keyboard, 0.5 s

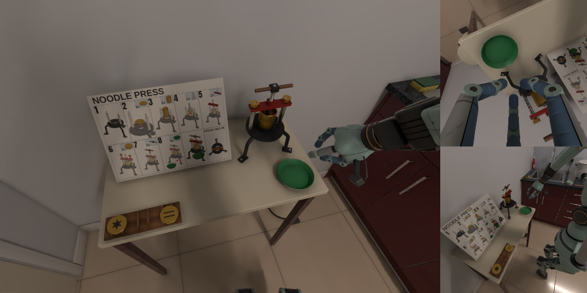R 281 467 351, -30 86 40, -72 -48 49, 26, tips 0 -21 147, 18 11 146, -18 11 146. Base. Camera 653, 0 78 62, 100 0 0

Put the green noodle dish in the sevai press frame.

> d43 f83 s35 e6 j11
